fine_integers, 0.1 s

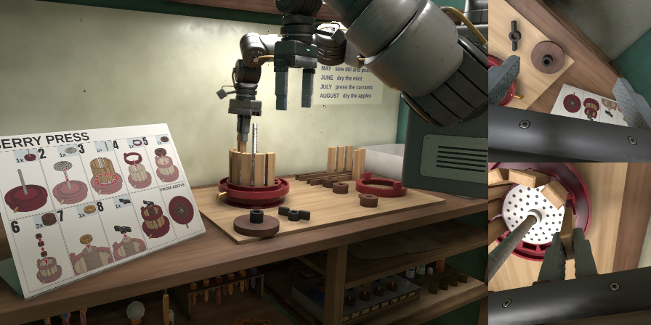R 678 -152 1000, 3 8 -100, 95 -31 0, 11. L 363 136 1132, 0 0 -100, 0 100 0, 110. Base. Camera 14 876 1169, 53 -83 -20, -84 -54 2
67801,-15217,100011,-25014,-18181,-1028,1108,36302,13585,113171,-22,31415,-26,11000,0,0,0

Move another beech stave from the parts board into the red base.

68002,-14974,99000,-24930,-18291,-1158,10,36270,13416,113202,-21,31413,-11,11000,-3,1,-4
